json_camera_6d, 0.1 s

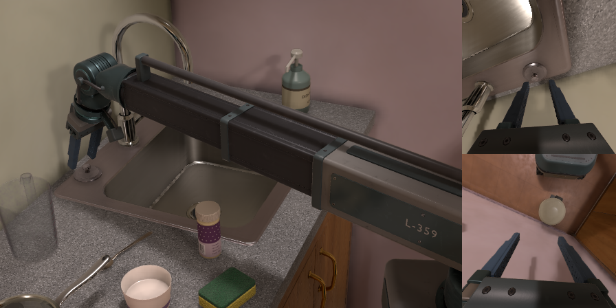R 729 23 1379, 4 84 54, -100 -1 10, 80. L -308 8 1436, -27 65 71, -66 42 -63, 40. Camera 1617, -3 -85 -53
{"right": {"position": [0.729, 0.023, 1.379], "rotation": [-0.085, 0.537, -0.839, -0.995, -0.010, 0.095], "gripper": 0.080}, "left": {"position": [-0.308, 0.008, 1.436], "rotation": [0.703, 0.637, -0.315, -0.659, 0.418, -0.625], "gripper": 0.040}}

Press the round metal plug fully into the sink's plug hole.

{"right": {"position": [0.729, 0.023, 1.379], "rotation": [-0.085, 0.537, -0.839, -0.996, -0.011, 0.094], "gripper": 0.080}, "left": {"position": [-0.307, 0.007, 1.438], "rotation": [0.703, 0.637, -0.315, -0.659, 0.418, -0.625], "gripper": 0.040}}
